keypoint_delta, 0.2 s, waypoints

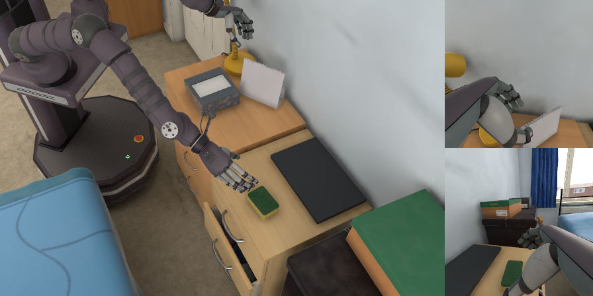R 67 1045 742, 70 71 9, 35 -23 -91, 113, tips 15 -22 138, 21 106 140, 4 106 141, -13 107 136, -28 109 119. L 74 926 1229, 44 82 -38, -65 0 -76, 44, tips 15 -12 140, 21 -71 140, 4 -72 141, -13 -72 136, -28 -75 121. Camera 1169, 0 78 62, 100 0 0

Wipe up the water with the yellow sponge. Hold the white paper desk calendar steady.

R500499500497502505501501497i500501500m500501499r500500500l500500500 L494496503497499496503500503t500500500i500500500m500500500r500500500l500500500
